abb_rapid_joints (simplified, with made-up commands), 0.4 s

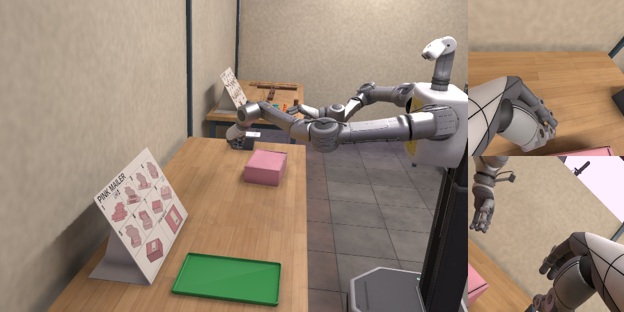R joints 43 74 -70 127 -29 -58 98, 643 -252 203, 74 -1 -67, 66 20 73, 32, tips 15 27 134, 25 75 135, 6 75 135, -12 76 131. L joints 76 24 -54 55 79 -60 64, 837 -13 161, -25 -65 -72, -92 -6 38, 0, tips 18 -46 132, 26 -56 136, 6 -54 135, -11 -55 131. Torso joints 687. Base. Camera 485 1758 784, 20 -91 -36, -97 -22 3
T_ROB_R: MoveAbsJ [43.2,73.9,-69.5,126.6,-28.5,-57.8,97.7], v10, fine, tool0;
T_ROB_R: g_MoveTo 32.2;
T_ROB_R: Set_thumb [14.6,26.6,134.3];
T_ROB_R: Set_index [24.6,75.0,135.1];
T_ROB_R: Set_middle [6.5,75.0,135.0];
T_ROB_R: Set_ring [-11.7,75.7,131.4];
T_ROB_L: MoveAbsJ [75.9,23.6,-54.1,54.6,79.1,-60.4,63.5], v10, fine, tool0;
T_ROB_L: g_MoveTo 0.0;
T_ROB_L: Set_thumb [18.0,-46.4,132.4];
T_ROB_L: Set_index [26.0,-56.4,136.1];
T_ROB_L: Set_middle [5.8,-53.7,135.3];
T_ROB_L: Set_ring [-11.5,-55.1,131.2];
Set_torso [687.1];
Set_base [0.0,0.0,0.0];

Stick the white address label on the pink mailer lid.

T_ROB_R: MoveAbsJ [58.1,84.9,-80.2,118.2,-30.5,-14.6,73.2], v150, fine, tool0;
T_ROB_R: g_MoveTo 32.0;
T_ROB_R: Set_thumb [14.4,26.8,134.4];
T_ROB_R: Set_index [24.5,75.0,135.5];
T_ROB_R: Set_middle [6.5,75.0,134.9];
T_ROB_R: Set_ring [-11.7,76.2,131.4];
T_ROB_L: MoveAbsJ [75.9,24.0,-53.3,55.0,81.4,-60.0,44.9], v30, fine, tool0;
T_ROB_L: Set_thumb [18.0,-47.4,132.4];
T_ROB_L: Set_index [25.1,-53.9,135.7];
T_ROB_L: Set_middle [5.9,-54.1,134.5];
T_ROB_L: Set_ring [-11.5,-55.3,131.3];
Set_base [0.1,0.1,0.0];
